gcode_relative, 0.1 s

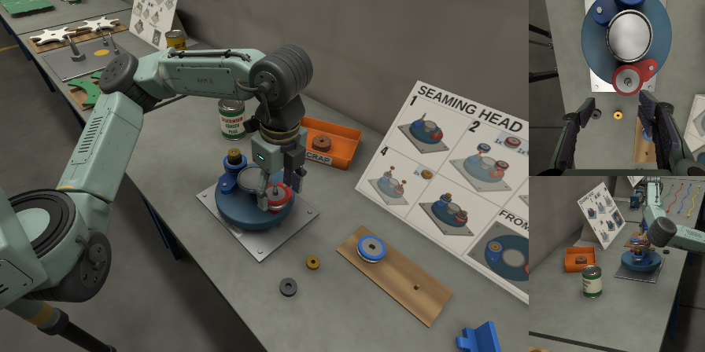R 586 -137 157, 0 0 -100, 100 -6 0, 69. Base. Camera 300 -393 596, 49 50 -72, 70 -71 -2

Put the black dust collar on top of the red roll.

G91 G1 X-13.3 Y-18.0 Z-12.2 A0.0 B0.0 C0.0 S65.5
